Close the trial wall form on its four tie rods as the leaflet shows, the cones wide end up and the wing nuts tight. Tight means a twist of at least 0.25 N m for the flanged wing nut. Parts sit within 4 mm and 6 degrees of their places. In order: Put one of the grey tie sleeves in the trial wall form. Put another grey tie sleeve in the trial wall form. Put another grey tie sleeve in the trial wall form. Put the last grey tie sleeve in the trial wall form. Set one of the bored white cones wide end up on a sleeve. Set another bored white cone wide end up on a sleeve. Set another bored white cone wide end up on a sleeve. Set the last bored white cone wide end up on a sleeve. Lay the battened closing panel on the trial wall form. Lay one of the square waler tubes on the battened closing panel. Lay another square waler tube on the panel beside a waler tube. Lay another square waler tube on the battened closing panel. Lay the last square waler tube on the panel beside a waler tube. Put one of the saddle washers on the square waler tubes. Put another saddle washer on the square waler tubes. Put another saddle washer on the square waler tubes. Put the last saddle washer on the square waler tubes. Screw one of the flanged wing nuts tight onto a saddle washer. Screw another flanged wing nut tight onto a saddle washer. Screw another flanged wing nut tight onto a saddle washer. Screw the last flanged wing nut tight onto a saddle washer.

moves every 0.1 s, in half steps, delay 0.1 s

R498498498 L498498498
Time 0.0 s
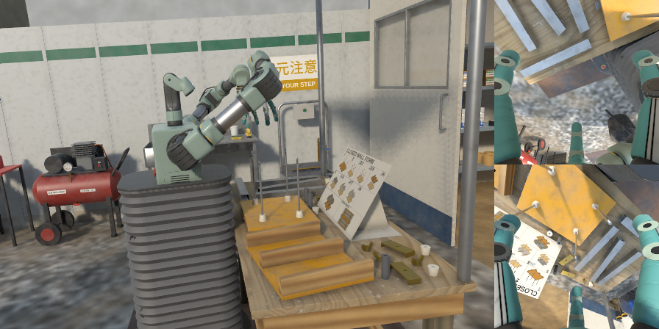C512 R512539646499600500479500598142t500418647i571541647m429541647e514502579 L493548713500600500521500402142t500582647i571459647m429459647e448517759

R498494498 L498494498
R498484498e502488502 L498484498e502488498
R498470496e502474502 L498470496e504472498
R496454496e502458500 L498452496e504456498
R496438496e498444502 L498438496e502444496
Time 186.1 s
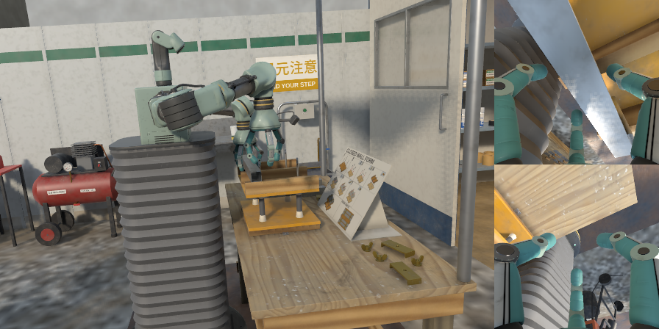C512 R510556529500600500424500435060t500462646i532519647m467519646e457513486 L492582633499600501599501517084t500550647i543475646m456475647e504533701

L501440510t500495500
L506426521t500499500i499500500m501500500
L520424551500506500500t500494499i492505499m508505499e493446547
L537430583500514500500t500498500i499501500m502501500
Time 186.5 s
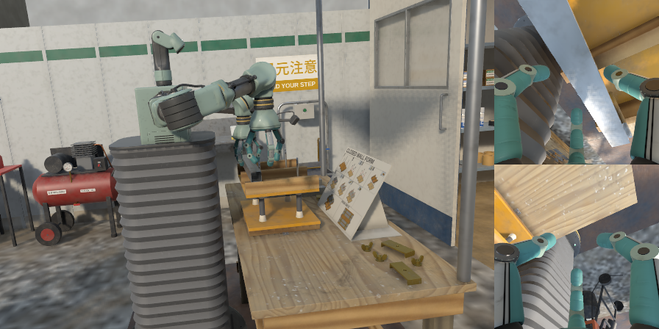C512 R510556529500600500424500435060t500462646i532519647m467519646e457513486 L493575634499600501599501517078t500547647i540477646m459476647e505528702

L553442615500524500500t500493499i493505499m508504499
L563452634500532500500t500501500i502499500m498499500
L561464632500534500500
L553476617500534500500i504497501
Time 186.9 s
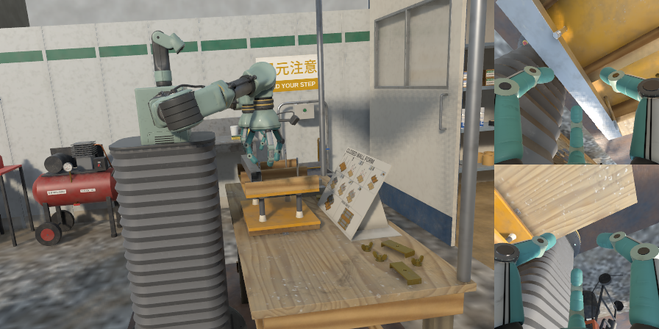C512 R510556529500600500424500435060t500462646i532519647m467519646e457513486 L500566649499600501600501507066t500542646i535480646m465479646e500519717

L547486602500532500500
L546494594500532498500
L552504607500536498500
L560514626500544498500
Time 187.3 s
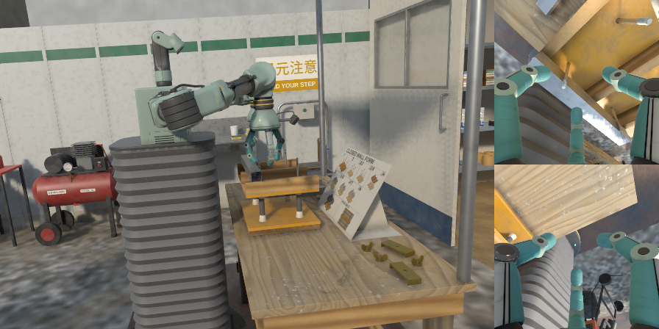C512 R510556529500600500424500435060t500462646i532519647m467519646e457513485 L508563666499600501599501489074t500544646i539477647m461478646e492513733

L566526642500550500500
L568536647500554500500
L561542634500552498500
L555548619500548498500
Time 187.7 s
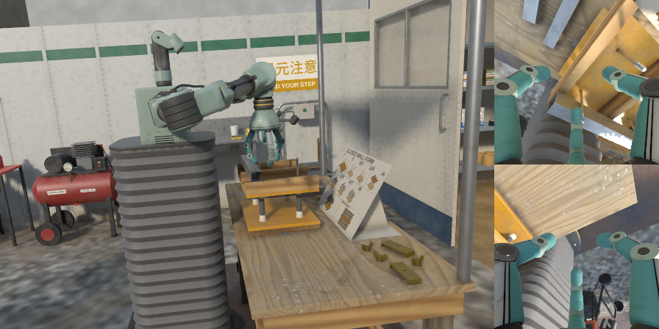C512 R510556529500600500424500435060t500462646i532519647m467519646e457513485 L519566686499600501594501465074t500544646i539477647m461478646e481511745

L554558613500548498500
L555570617500552498500
L558586623500556498500
L558600623500558498500
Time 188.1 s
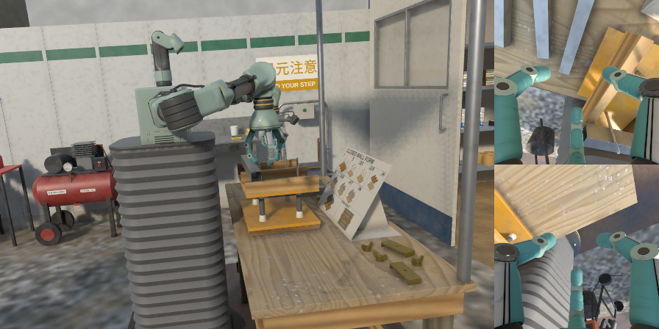C512 R510556529500600500424500435060t500462646i532519647m467519646e457513485 L528575704500600500581500442074t500544646i539477647m461478646e475514751

L555612621500556500500
L551622615500554500500
L549630604500552498500
L545636596500548498500
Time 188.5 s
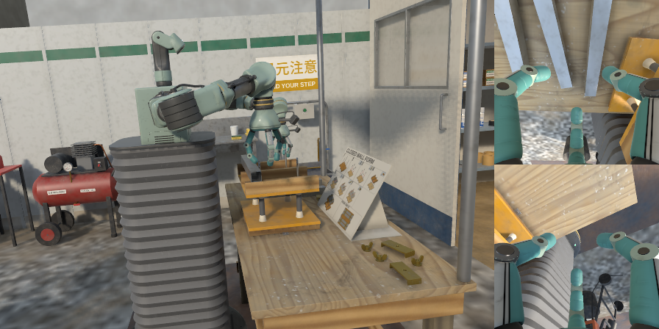C512 R510556529500600500424500435060t500462646i532519647m467519646e457513485 L537592723499600500561500420074t500544646i539477647m461478646e474520752

L541634585500542498500
L534628574500536498500
L524604555500526498500
L516576538500516498500
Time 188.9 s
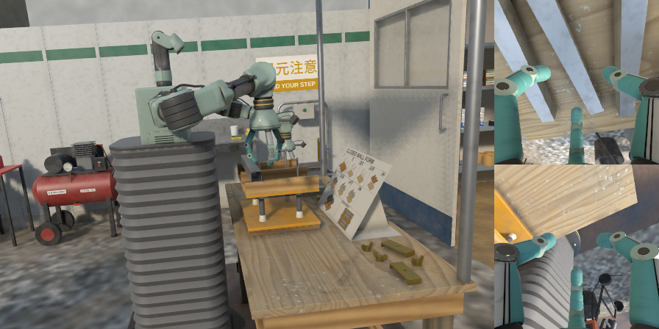C512 R510556529500600500424500435060t500462646i532519647m467519646e457513485 L544613737499600499540500408074t500544646i539477647m461478646e478531747

L508542521
L503520508500504498500
hold
L498500500
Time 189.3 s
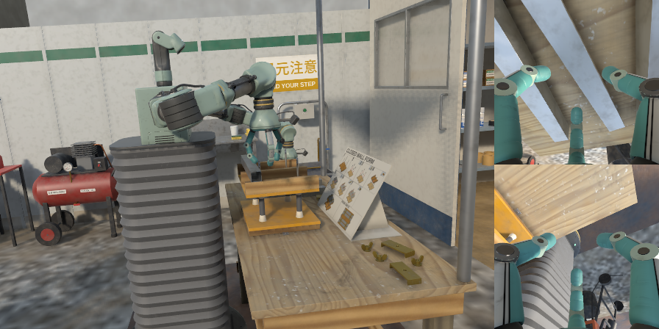C512 R510556529500600500424500435060t500462646i532519647m467519646e457513485 L547623742500600499533499406074t500544646i539477647m461478646e480538742

hold
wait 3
L496496498
hold
hold
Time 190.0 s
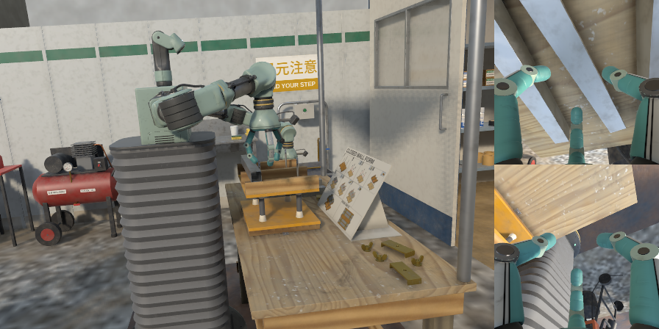C512 R510556529500600500424500435060t500462646i532519647m467519646e457513485 L547623741500600499533499406074t500544646i539477647m461478646e480538742

hold
L496510500
L494526499502500500500
L494546499
L494558499
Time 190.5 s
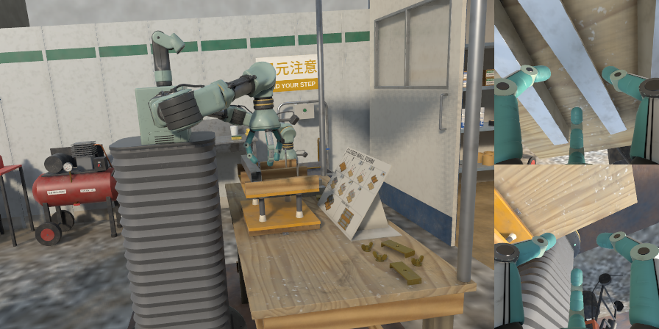C512 R510556529500600500424500435060t500462646i532519647m467519646e457513485 L546625741500600500533500406074t500544646i539477647m461478646e481539742

L496558500
L496550500t500496500i496502500m504502500
L498532500i496503500
Lt500495500i496503500m504502500
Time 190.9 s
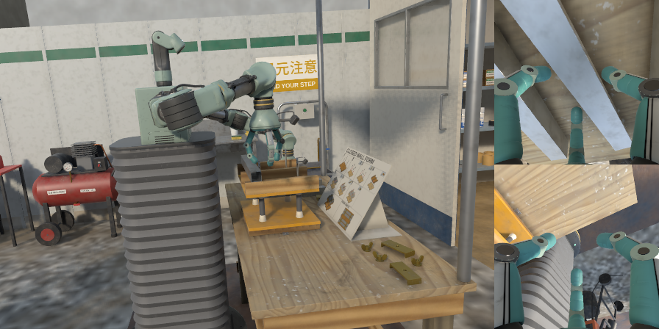C512 R510556529500600500424500435060t500462646i532519647m467519646e457513485 L546634741500600500533500406070t500542646i537478647m463479646e482544738

L496504500t500496500i496503500m504502500
Lt500496500i496502500m504502500
L496498500t500501500i495502500m504502500
Li495502500m504502500
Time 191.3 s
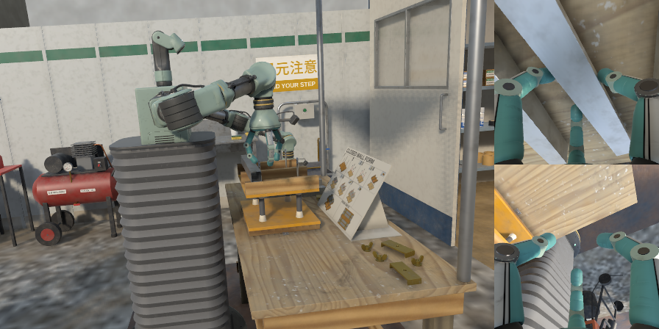C512 R510556529500600500424500435060t500462646i532519647m467519646e457513485 L546636741500600500533500406060t500538646i533481647m467481646e482546737

Li496503500m504503500
Li496503500m504503500
Li496503500m504502500
Li495502500m504502500
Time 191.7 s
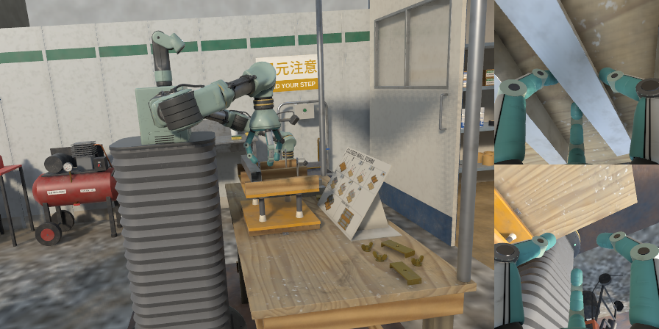C512 R510556529500600500424500435060t500462646i532519647m467519646e457513485 L546636741500600500533500406054t500540646i528484647m472484646e482546737

Li495502500m504502500
Li495503500m504502500
Li500501500m504503500
Lm504503500
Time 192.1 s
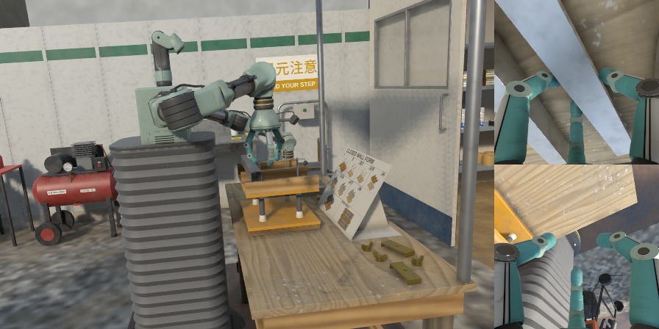C512 R510556529500600500424500435060t500462646i532519647m467519646e457513485 L546636741500600500533500406048t500540646i523486647m476485647e482546737

Lm504503500
Lm505503500
Lm505504499
Lm506505499
hold
Lm506505499
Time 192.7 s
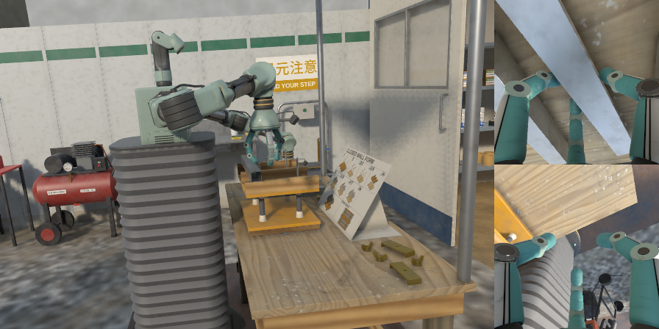C512 R510556529500600500424500435060t500462646i532519647m467519646e457513485 L546636741500600500533500406046t500541646i524486647m480487648e482546737

Lm506505499
Lm506506499
Lm506506499
Lm507507498
Lt500500501m507507498
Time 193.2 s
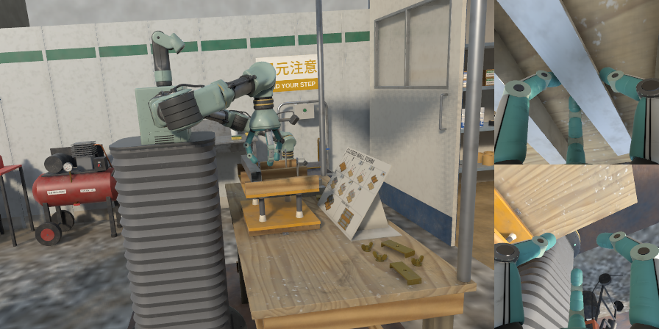C512 R510556529500600500424500435060t500462646i532519647m467519646e457513485 L546636742500600500533500406044t500541646i524486647m484488648e482546737

Lm507507498
Lm507507498
Lm508507498
Lt500499499m508507498
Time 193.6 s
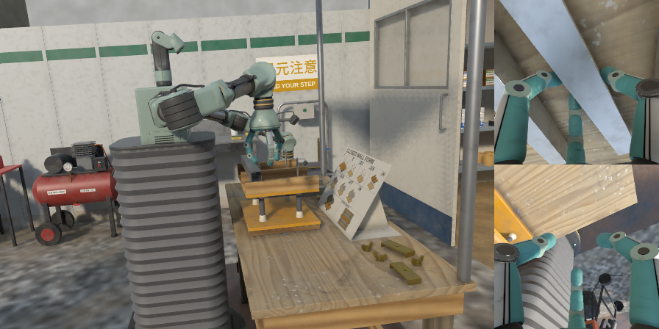C512 R510556529500600500424500435060t500462646i532519647m467519646e457513485 L546636741500600500533500406042t500543647i524486647m487490649e482546737

Lm508508498
Lt500492498i493504497m509509493
Lt500482496i482510491m519514485
Lt500473493i473515485m527519476
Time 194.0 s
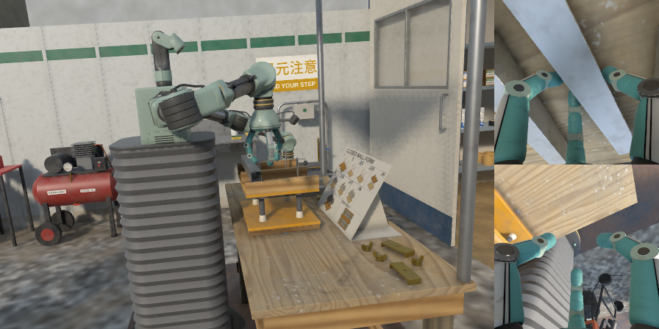C512 R510556529500600500424500435060t500462646i532519647m467519646e457513485 L546636741500600500533500406038t500544647i523487646m492492649e482546737

Lt500472491i478513486m525520476
Lt500472491i486512491m520521480
Li488512492
Lt500473491m519522480
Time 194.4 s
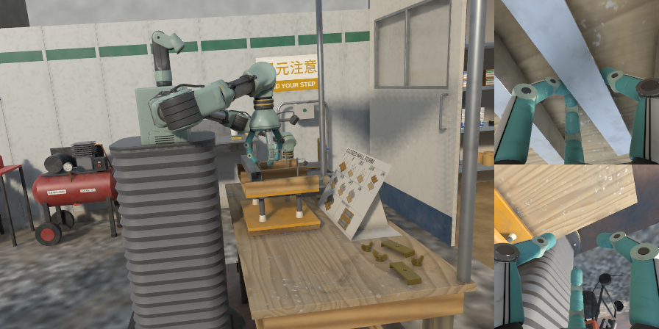C512 R510556529500600500424500435060t500462646i532519647m467519646e457513485 L546636741500600500533500406027t500541646i511491641m500491644e482546737

L498496498500502500500i487513491
hold
Li488513491m518523481
hold
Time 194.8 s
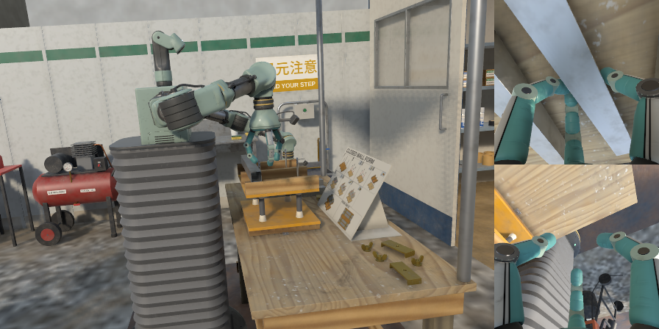C512 R510556529500600500424500435060t500462646i532519647m467519646e457513485 L546636741500600500533500406027t500541646i511491642m500491644e482546737

L496492500
L496480500i488514491m517524481
L496458500500498500500
L496420500500492500500
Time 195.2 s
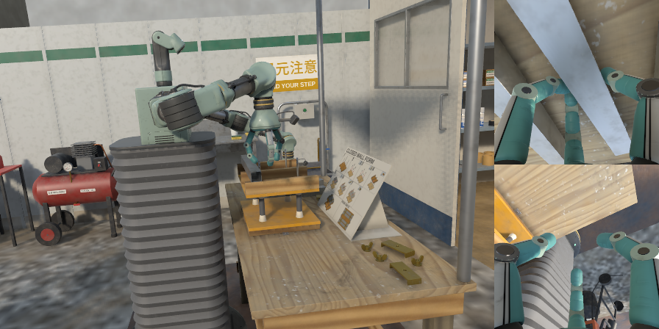C512 R510556529500600500424500435060t500462646i532519647m467519646e457513485 L546636741500600500532500405027t500541646i511492642m500492644e482546737

L496380498500484498500m515524482
L495346493500478498500i483511489
L493332489498472498500
L492328485498468500500
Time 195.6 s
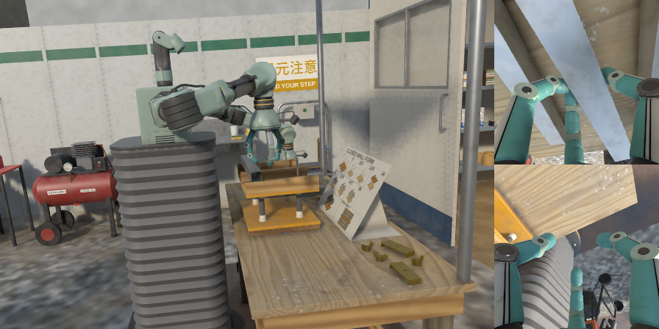C512 R510556529500600500424500435060t500462646i532519647m467519646e457513485 L546622741500600501538501408027t500542646i512492642m501492644e480537743

L490330479498464500500
L489334471498462500500m515525481
L486336462498460500500
L480342449498458500500
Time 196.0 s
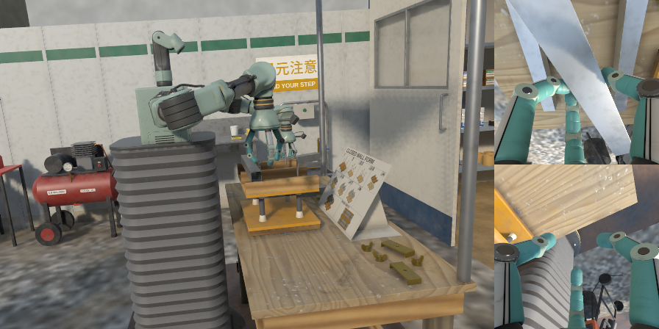C512 R510556529500600500424500435060t500462646i532519647m467519646e457513485 L545597738500600500554500416026t500542646i511492642m500492645e476522749

L475348435500456500500e494440503
L467360416500454500500m514525482e498446498
L463374399500454500500e503452492
L459394383498454500500e514456483
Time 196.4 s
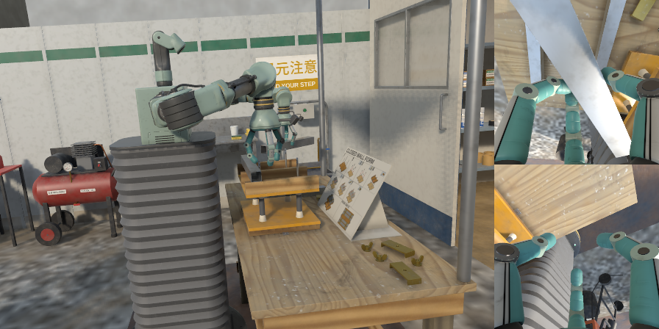C512 R510556529500600500424500435060t500462646i532519647m467519646e457513485 L542574729500600500572500431026t500542646i511492642m500492645e474512751

L454412370498454500500e521466478
L452434360498452500500m513526482e529478471
L450448353498452500500e539484462
L449464351498452500500
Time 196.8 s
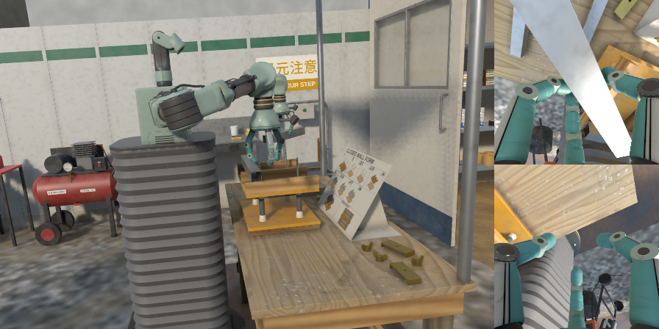C512 R510556529500600500424500435060t500462646i532519647m467519646e457513485 L536560710500600500587500451026t500542646i510492642m500493645e476506749

L447472349498454500500
L447482349498456500500
L445488349500456500500
L447494349500458498500
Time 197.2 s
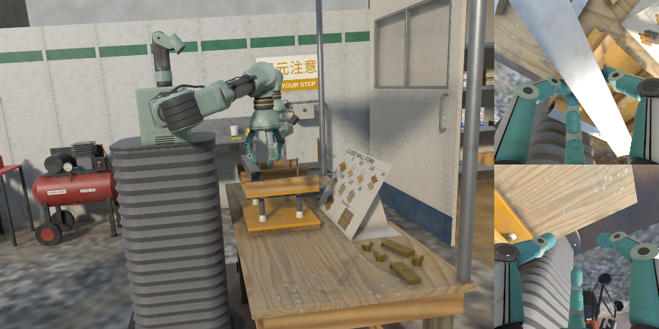C512 R510556529500600500424500435060t500462646i532519647m467519646e457513485 L529556687500600499596500474025t500542647i510493642m499493645e484505741

L445498349500458498500m512526483
L447502349498462498500
L445506349498464500500
L448512353498468500500
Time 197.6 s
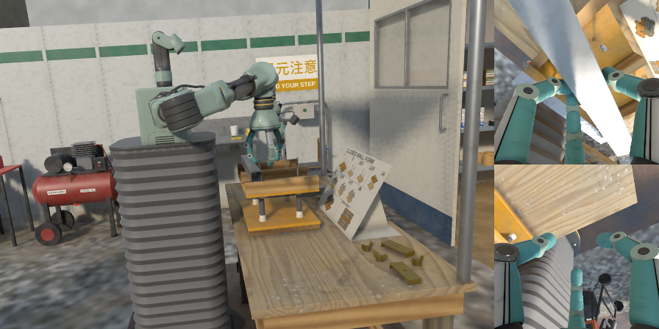C512 R510556529500600500424500435060t500462646i532519647m467519646e457513485 L521557663501600500600499495025t500543647i510493642m499493645e494508728

L451516364498472500500e554538383
Re506496503 L460518391498478498500
L469516422498486498500
L481508458498492498500
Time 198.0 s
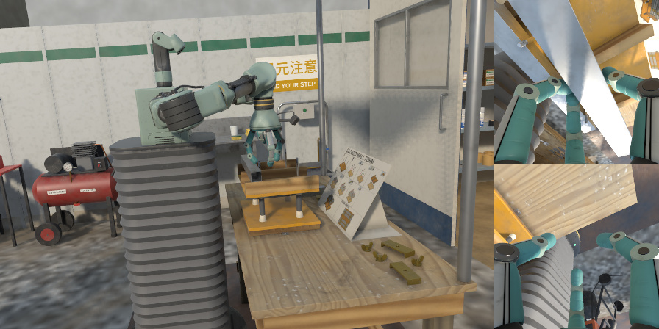C512 R510557529500600500424500435060t500462646i532519647m467519646e457513486 L514560641500600500599500511025t500543647i510493642m499493645e503513710

L488502483t500471490m511526483
hold
Li486508490m511527483
hold
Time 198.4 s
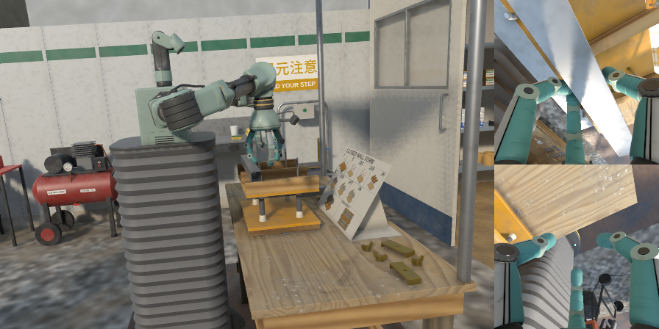C512 R510556529500600500424500435060t500462646i532519647m467519646e457513486 L512562636501600499599499515025t500543646i509493642m498494645e505515705

hold
L498504498504502498500i486510490m512526484
L498518498506504499500
L498542498506504501500
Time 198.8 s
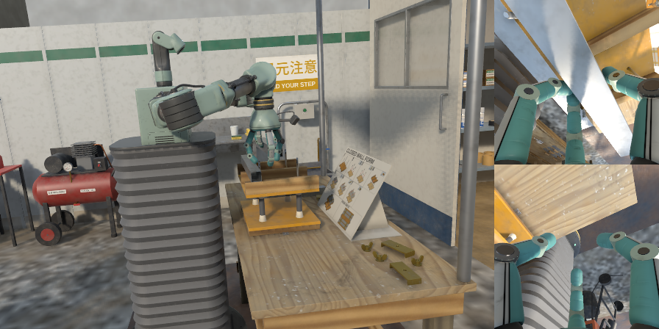C512 R510556529500600500424500435060t500462646i532519647m467519646e457513485 L512562635501600499599499514025t500543646i508493641m498494645e505515705

L498562500i488508491m512527483
L498572502
L498572502502500498500
L498558502i487510490m512526483
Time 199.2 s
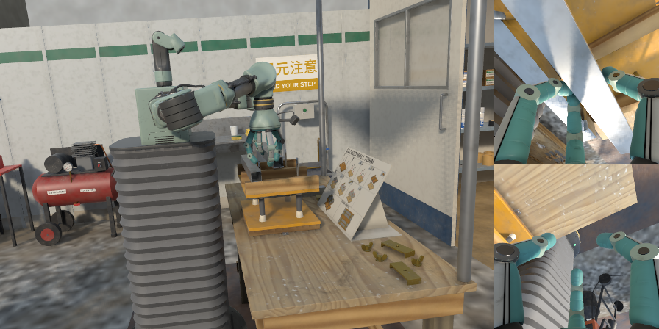C512 R510556529500600500424500435060t500462646i532519647m467519646e457513485 L512571635500600502599500513025t500543646i508492641m497494646e505520703

L496542502
L496526502
L496522502t500477494i491506494m512520487
L498512502500500500500t500492499i497502498m504506497
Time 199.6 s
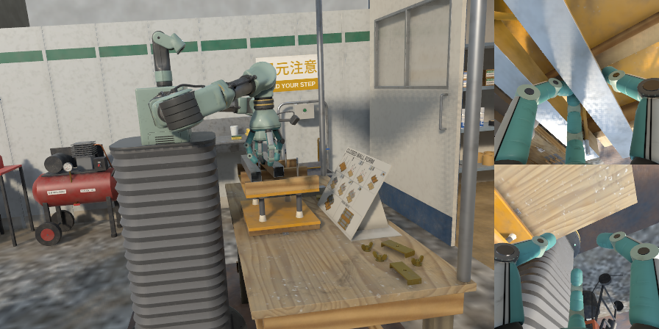C512 R510556529500600500424500435060t500462646i532519647m467519646e457513485 L512580635500600503599499513024t500543646i508493641m497494646e505526703

Lt500501500i501500500m499500500
Lt500502500i502499500m498499500
Lt500502500i503499500m497499500
Lt500503499i503498500m496498499
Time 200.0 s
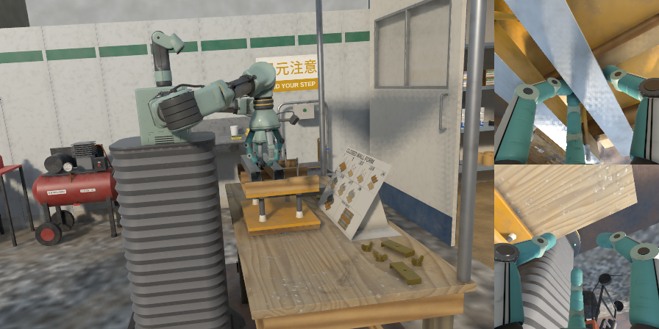C512 R510556529500600500424500435060t500462646i532519647m467519646e457513485 L512582635500600503599500513029t500546647i509492641m496492646e505527703

Lt500511500i520490504m479491500
Lt500510500i522489505m473489501
Lt500504500i519491504m474489501
Lt500497500i511495501
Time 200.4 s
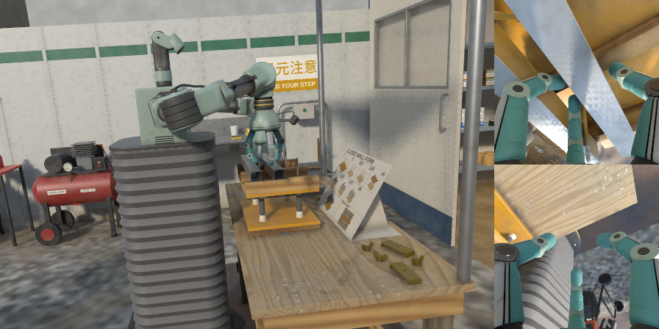C512 R510556529500600500424500435060t500462646i532519647m467519646e457513486 L512582635500600503599500513057t500555647i524484645m480486646e505527703

Lt500494500
Lt500493500i503499500
Lt500493500
Lt500494500
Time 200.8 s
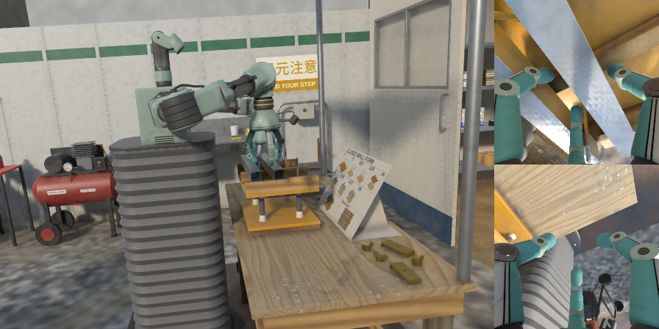C512 R510556529500600500424500435060t500462646i532519647m467519646e457513486 L512582635500600503599499513072t500550647i535479646m464479647e505527703

Lt500494500
Lt500495500
L496496504498500502500t500495500
L500490502497500512500t500495500
L504484504495500526500t500494499i501500500
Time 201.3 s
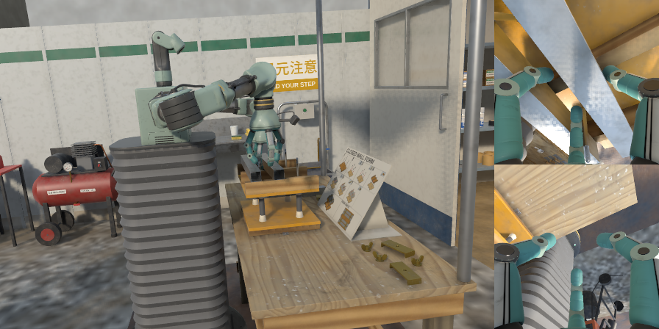C512 R511556529500600500424500435060t500462646i532519647m467519646e457513486 L512582635500600503599500513069t500545647i535479646m464479647e505527703

L509474505493502543500
L513468506490502553500t500495499
L508470503490502549500
L496476500492500535500
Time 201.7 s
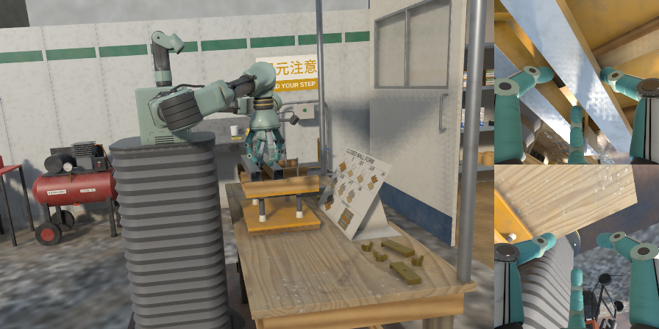C512 R510556529500600500424500435060t500462646i532519647m467519646e457513485 L513579635482598500598518512067t500541646i536479646m464479647e505527703

L482484498496500520500
L470490499497500510500t500498500
L464494498t500498500
L460498499
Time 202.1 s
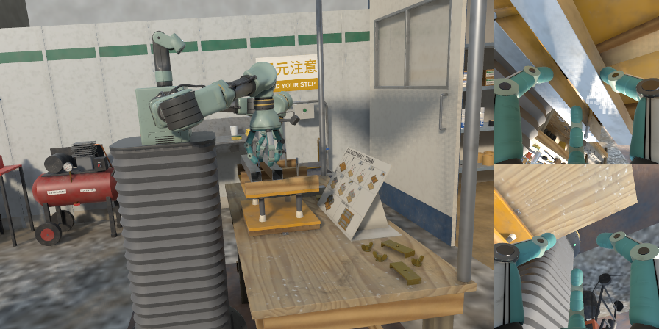C512 R511556529500600500424500435060t500462646i532519647m467519646e457513485 L512577635467594497594533511068t500542647i536479646m464479647e505526703

L464498498t500496499e498516500
L468498498e498518498
L476498499
Lt500495499
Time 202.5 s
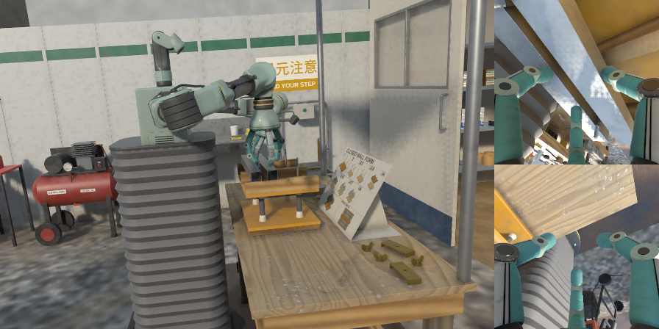C512 R510556529500600500424500435060t500462646i532519647m467519646e457513485 L507576635466594496593534511069t500543647i536479646m464479647e504529703

Lt500495499
Lt500494499
hold
hold
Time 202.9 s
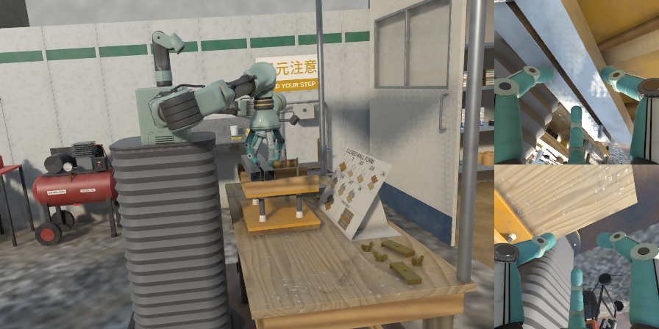C512 R510556529500600500424500435060t500462646i532519647m467519646e457513485 L505576634466594496593534511068t500543646i536479646m464479647e504530703

hold
L506496505t500494499
L513490506500500496500
L513466506501500488500
